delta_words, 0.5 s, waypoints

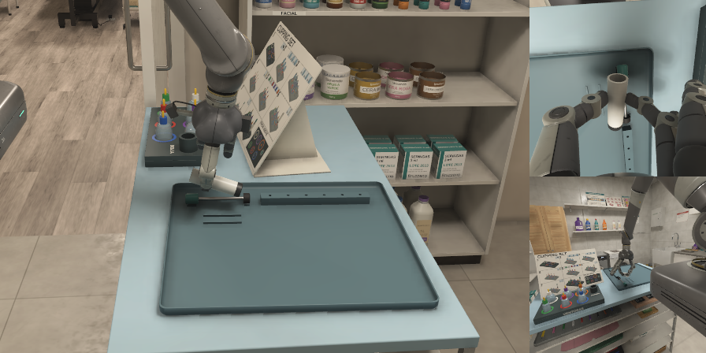R -99 615 1183, -15 98 13, 6 -12 99, 23, tips 0 -26 175, 30 109 170, 0 20 177, -30 101 174. Base. Camera 703, 1 46 89, 100 -3 0

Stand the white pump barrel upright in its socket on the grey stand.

R left 14 up 26 away 61 tipaway 6 cw 7 tipleft 19 close 15t500520492i500491504m500470486r500494502 B500500500
